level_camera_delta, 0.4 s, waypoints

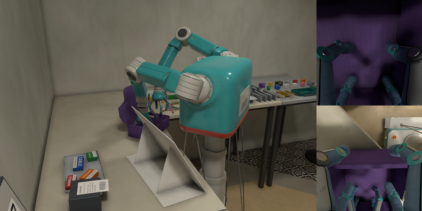R -4 619 1641, 0 100 0, 28 0 -96, 79, tips 0 -46 123, 47 0 123, 0 46 123, -46 0 123. L -94 702 1505, 0 100 1, 24 1 -97, 66, tips 0 40 123, 40 0 123, 0 -39 123, -40 0 123. Base. Camera 1538, 0 34 94, 100 1 0

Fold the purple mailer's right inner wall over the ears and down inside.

R510505524500500499499t500500500i500500500m500500500r500500500 L503512498500500499501t500500499i509500502m500500501r497500501 B500500500
